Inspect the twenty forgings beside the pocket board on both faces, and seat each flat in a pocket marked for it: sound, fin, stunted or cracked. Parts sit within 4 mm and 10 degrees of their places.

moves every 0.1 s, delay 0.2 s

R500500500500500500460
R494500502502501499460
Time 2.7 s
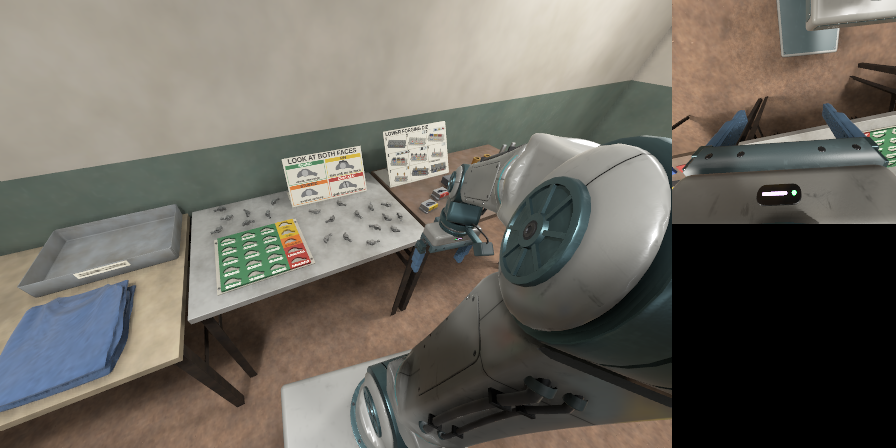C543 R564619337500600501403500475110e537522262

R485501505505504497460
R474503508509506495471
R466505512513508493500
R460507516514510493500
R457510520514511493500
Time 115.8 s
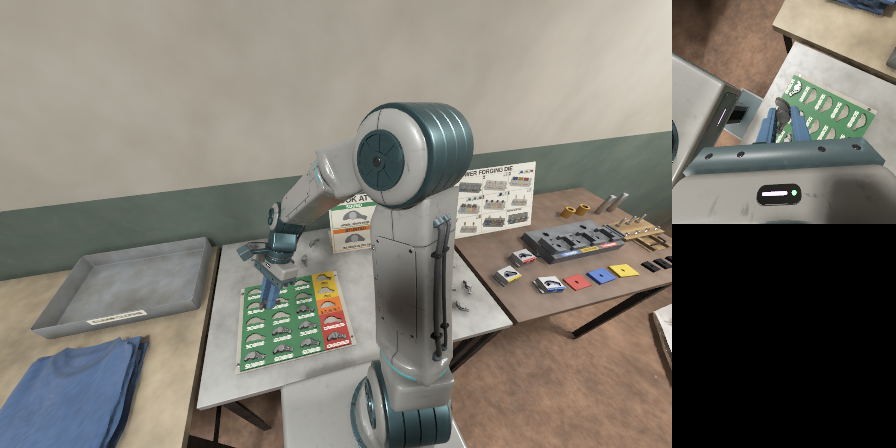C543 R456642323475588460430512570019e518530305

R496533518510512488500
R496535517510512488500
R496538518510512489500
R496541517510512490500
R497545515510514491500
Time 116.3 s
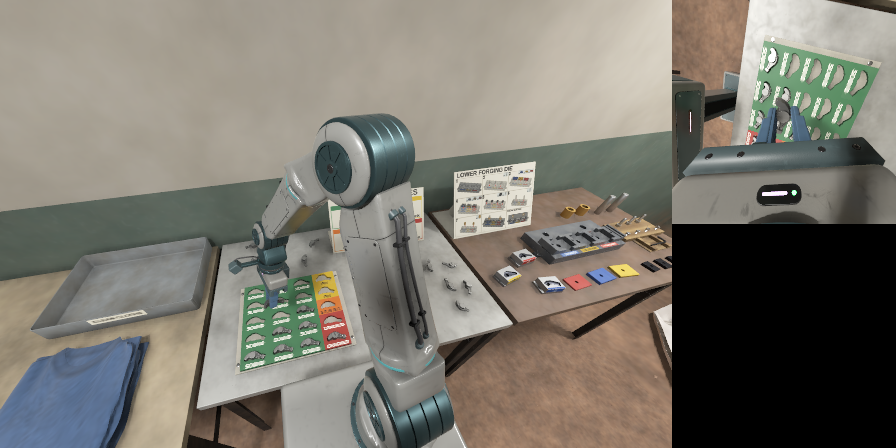C543 R454660333490597480450513586019e503537312

R497547513510514493500
R498543509510512496500
R500534505508509499500
R501523501505505500500e483513503
R501513500
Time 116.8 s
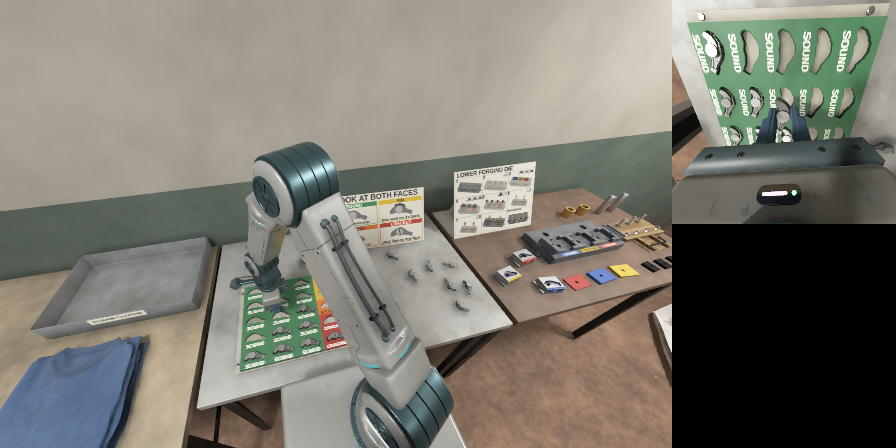C543 R452684340500600498473502596019e483549314

R501506500
hold
hold
hold
R500504500
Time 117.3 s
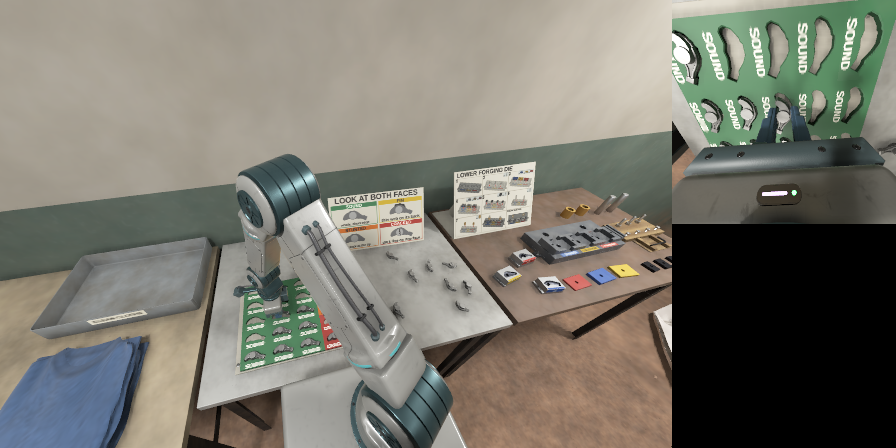C543 R452690340500600501475499597019e480551316

R500508500
R500508500
R500506500
hold
hold
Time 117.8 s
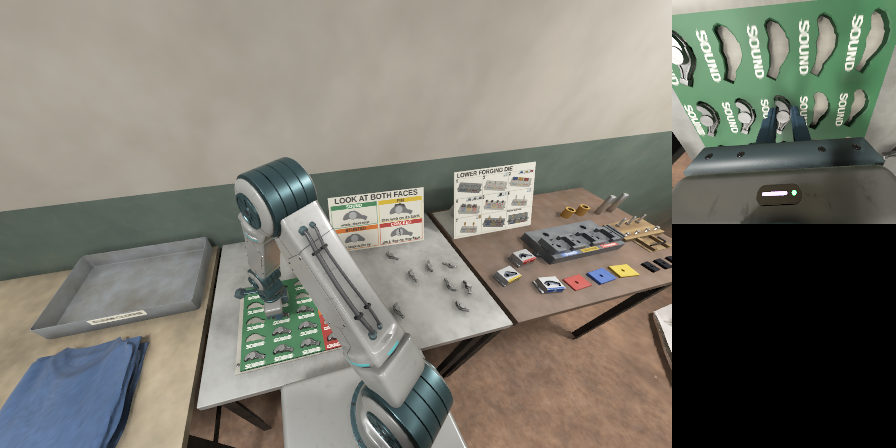C543 R452693340500600501475499597019e479554317

hold
R501500500500500500523
hold
R500500500
hold
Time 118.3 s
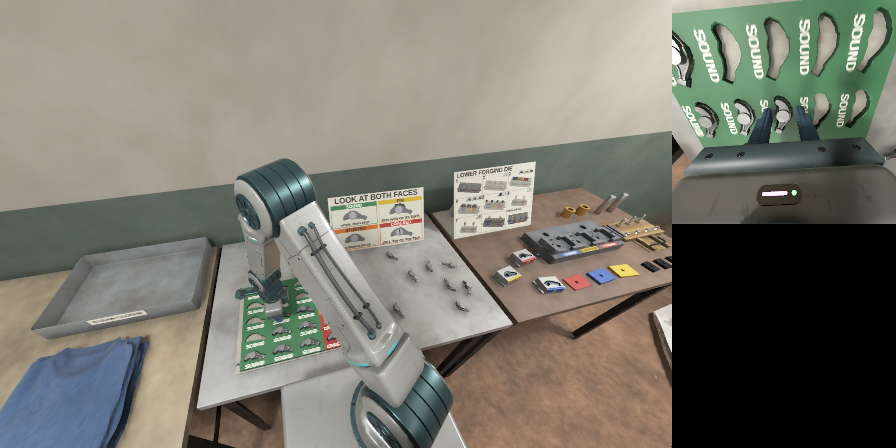C543 R452693340500600501475499597042e479554317

R500499500
R500492500
R499485503
R491481517500499500500
R482480533499498499500
R476485543499498499500
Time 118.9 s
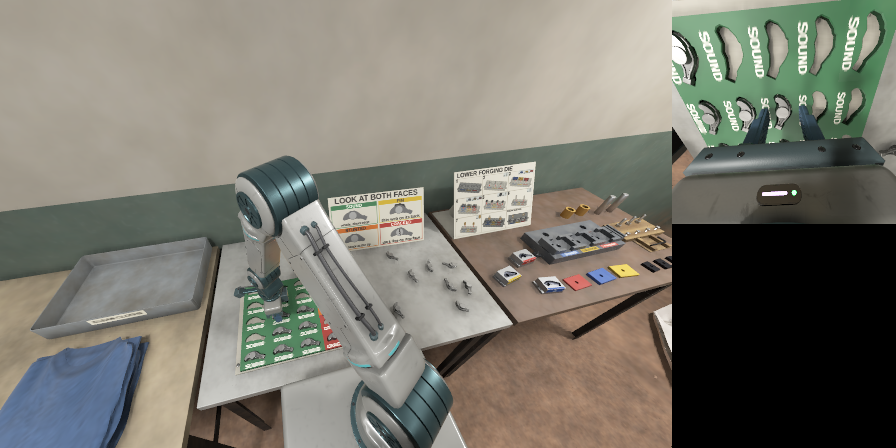C543 R451689342500600501475499597042e481551316

R475491546500498500500
R475495547500497500500
R475497548500497500500
R474500548500498500500e495529524
R474501547500498501500
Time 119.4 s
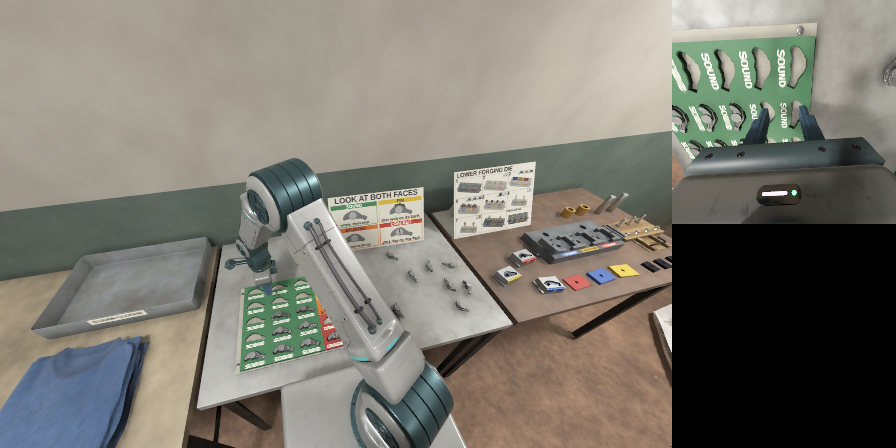C543 R438682365501600500471500596042e480560325

R475503548500498501500
R476505547501497501500
R479506541
R482507534501498501500
R487508524501498501500
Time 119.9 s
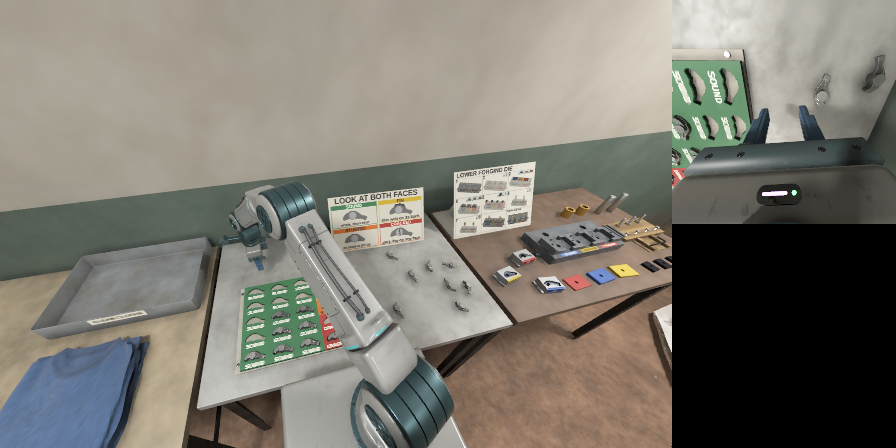C543 R425684390500600500466500594042e475581337

R492509514
R497505506
R499501502
hold
hold
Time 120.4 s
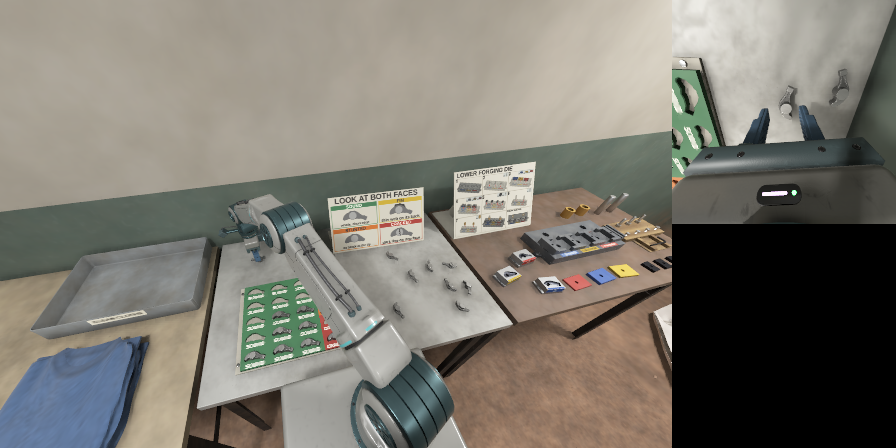C543 R420687400500600500465500594042e473591340

R501506501500498500500
R501511501
R501514501500499500500
R501514500
R501511500
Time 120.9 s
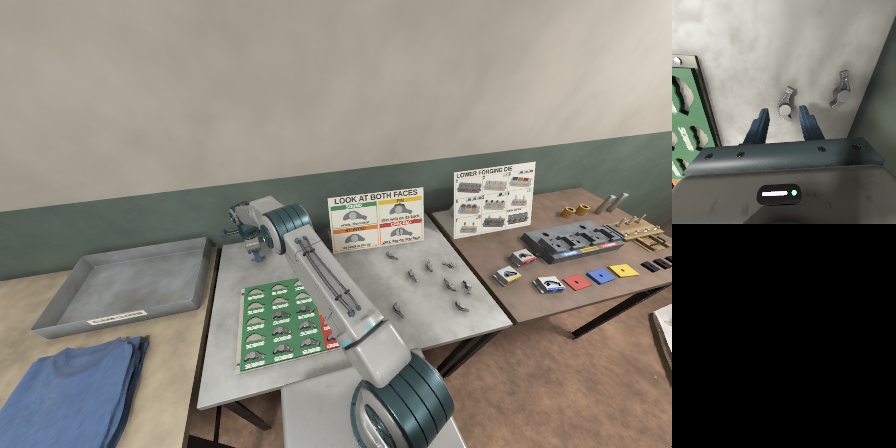C543 R420690400499600500463499593042e473594341

R500507500
R500504500
hold
hold
hold
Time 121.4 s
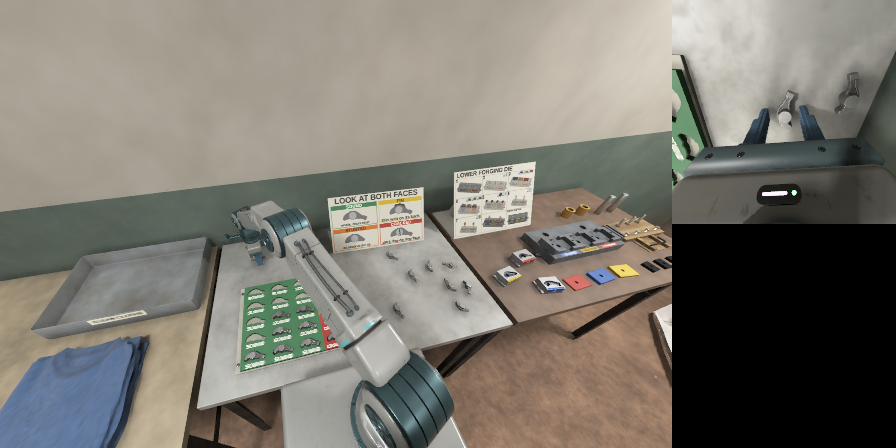C543 R420695400499600500463499593042e473596341

R500500500500500500460
R500500500500500500460
R500500500500500500469
hold
R500495500
R500487500
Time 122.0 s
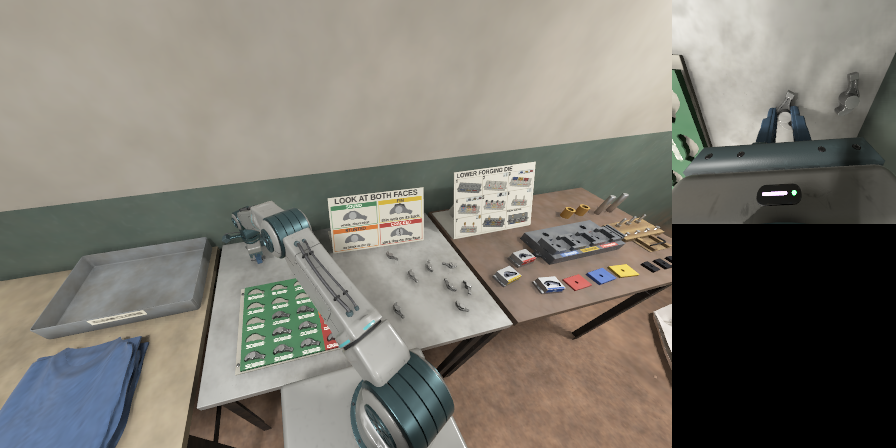C543 R420695400500600501463499593019e473596341

R500477498497497500500
R501468494493492501500
R502463489490489502500
R504463483487489504500
R504464478486489506500
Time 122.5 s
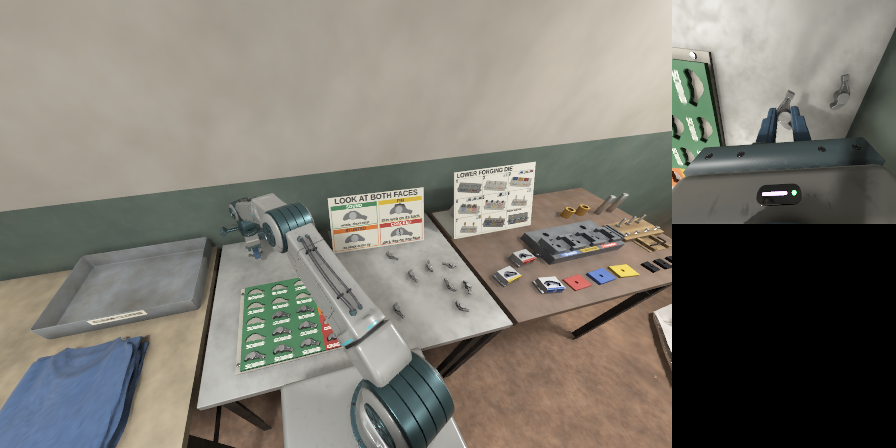C543 R421682397499600492454507588019e476590341

R506465475487489508500
R506467472487489509500
R506468470486489510500
R506469469486490510500e525482504
R507469469487490510500
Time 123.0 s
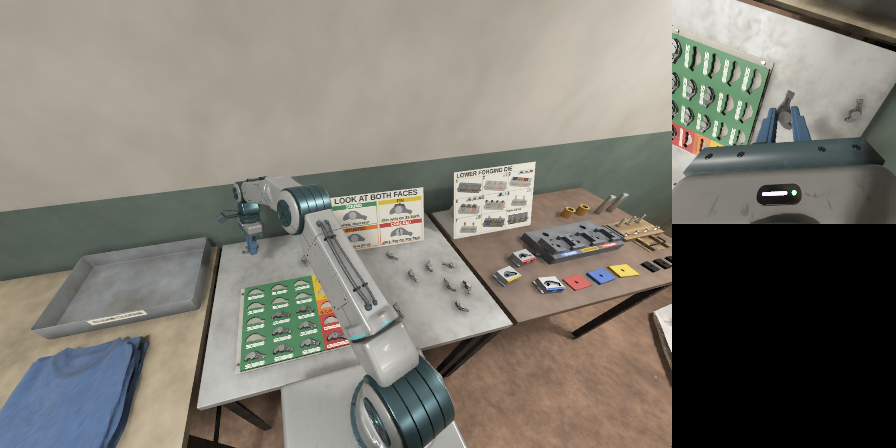C543 R423663384489594467435518573019e486578343

R507469469487490510500
R507469468486490510500
R507470468486491510500
R508470469486491510500
R508470469486490510500
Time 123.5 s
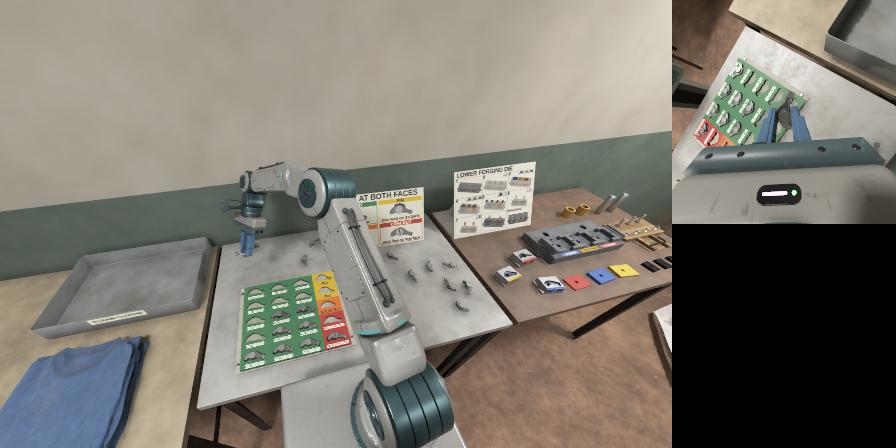C543 R427647367480580443419520555019e498569343

R508470469487490511500
R508470469487491511500
R509470469486491510500
R509470470486490510500e515497502
R509470470487490511500e515497502
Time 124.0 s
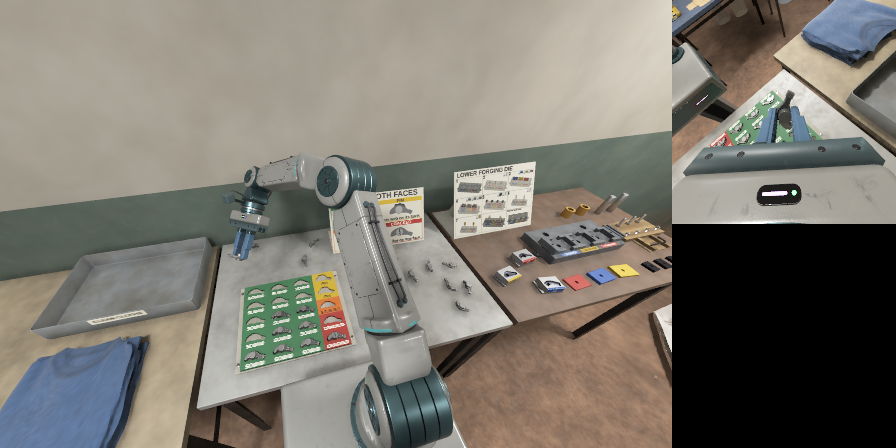C543 R432630350479560423408514536019e507564343

R509470470487490511500
R509469470487490510500
R509469470487491510500
R510469470487491511500
R510469471487490511500
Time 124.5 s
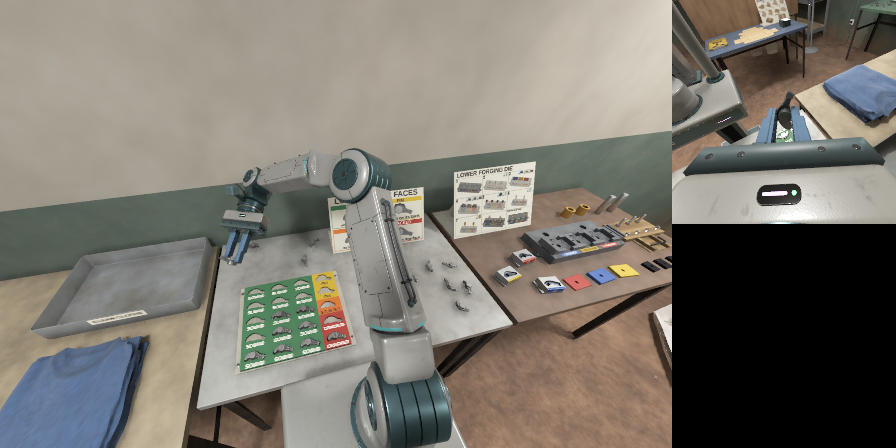C543 R437614334485536408401501516019e514561343

R509470471487490511500
R510470470487491511500
R511469470487491511500e509497500
R511468470487491511500e508498500
R510469470487492511500e507497499
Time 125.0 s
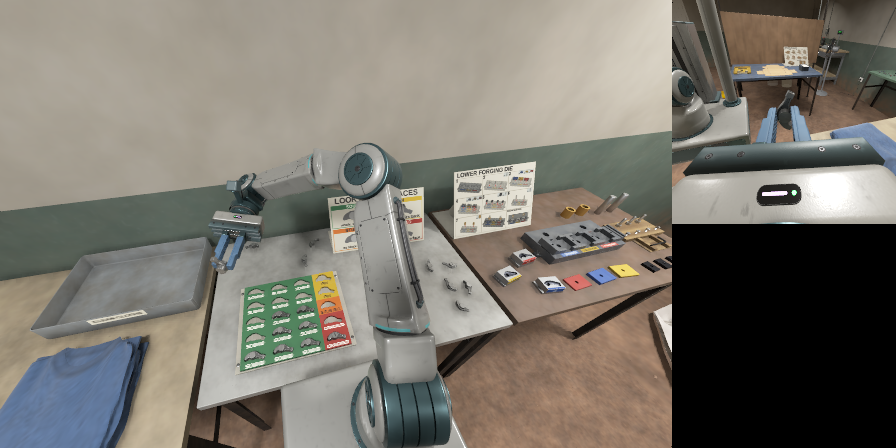C543 R442598318497511401402482501019e518559342

R511469469487492511500
R512469468487492512500
R511470470487493511500e509507506
R510472473488494510500e510511509
R509478479490496508500e507510508
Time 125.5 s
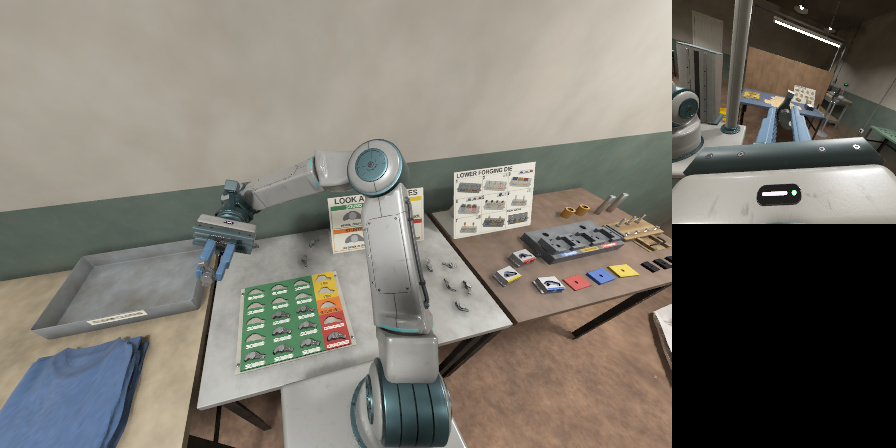C543 R448581301513488401408460493019e522558342

R506483483492497506500e506511509
R503489489495498503500e504512509
hold
hold
R500500499
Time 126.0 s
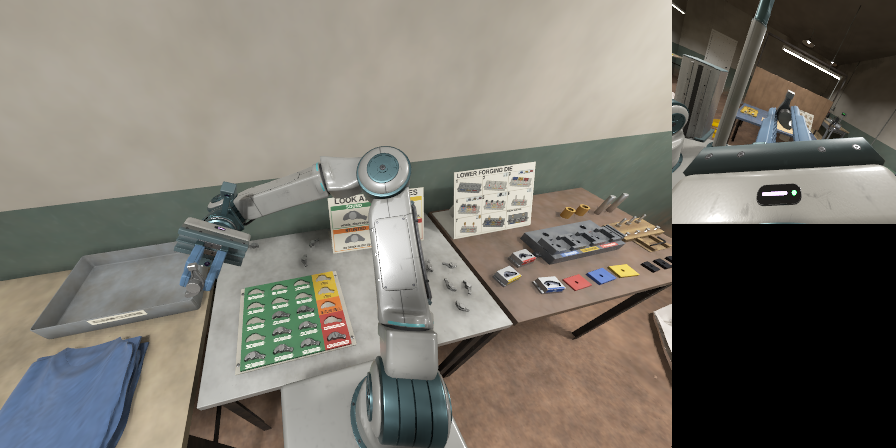C543 R451573293519478404413451494019e525563346

hold
R499505499501500502500
R497515498505501505500
R494526497509501508500
R492535495512501511500
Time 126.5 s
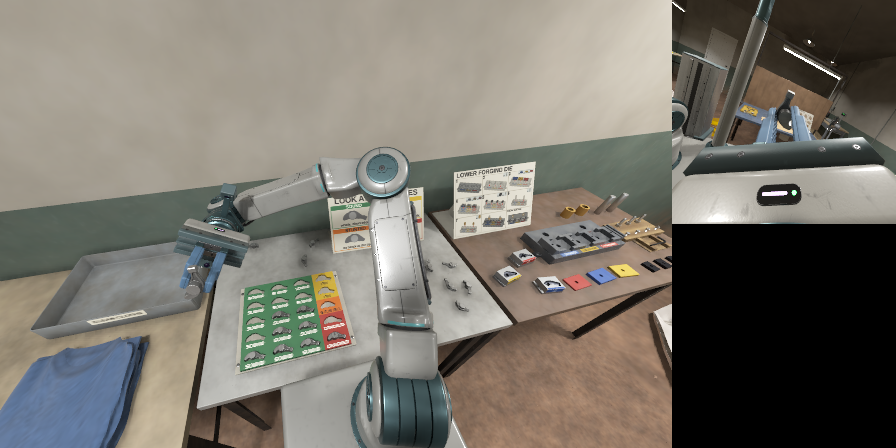C543 R450576292519481404415449493019e524563346

R490541495514500513500
R490543496515500513500
R491543497515499513500
R492542498515499513500e491503501
R492541500516498513500e492503500
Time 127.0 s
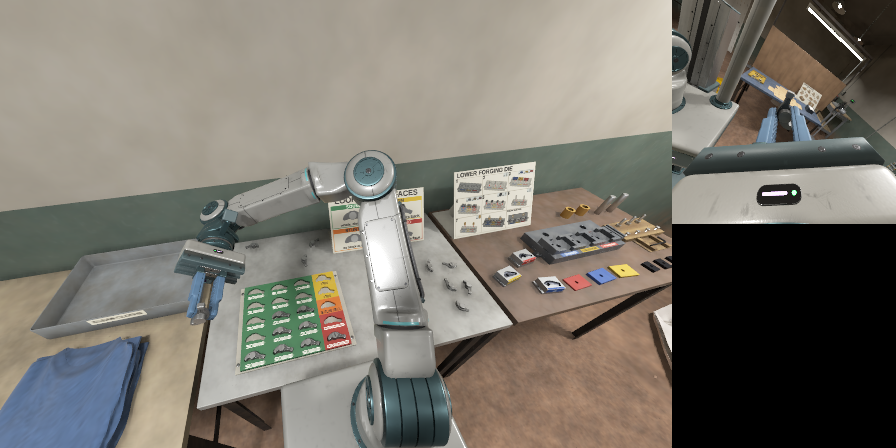C543 R445598290520510403428434478019e517566347

R493541501516498512500
R493540502515497512500
R493540504515496512500
R494540506515496512500
R495539508516495512500
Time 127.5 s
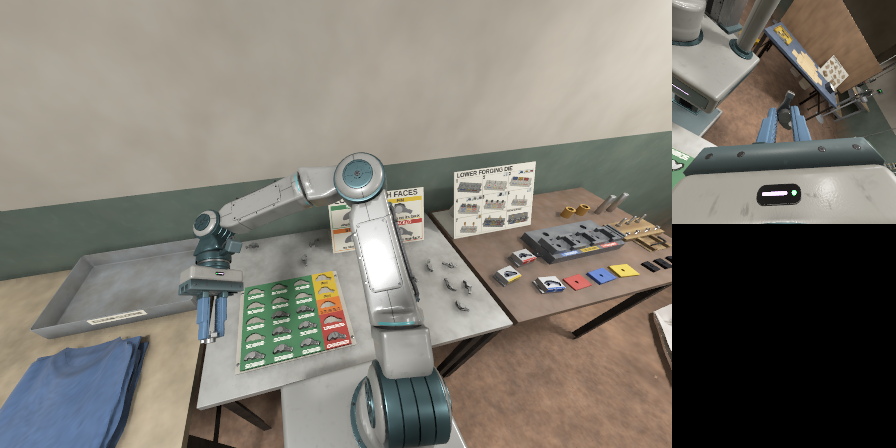C543 R441620291519541411446428455019e513566346

R495538510516494512500e495499499
R495537511515494511500
R496537513515494511500
R496537515515494511500
R496536516515493510500
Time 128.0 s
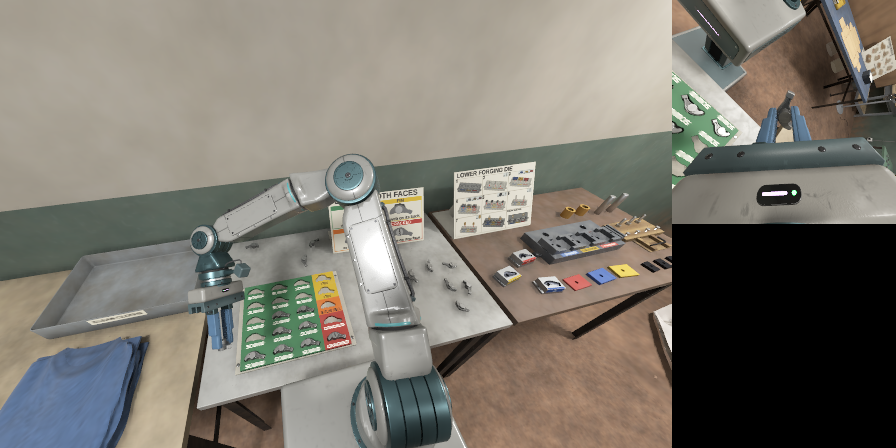C543 R438641296516568429468435431019e509566345

R497535518516492510500
R497534519516491509500e494498497
R498533520515491509500
R498533521515491509500
R498532522516491508500
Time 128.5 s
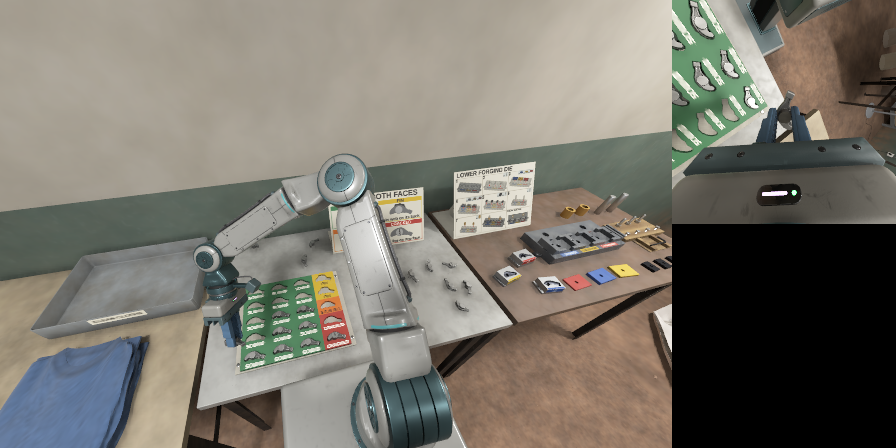C543 R436661306511587453490454412019e506566344

R498530521516491507500
R499529520515490507500
R499529518515489507500
R500528516516489506500e483496490
R499524513515491504500
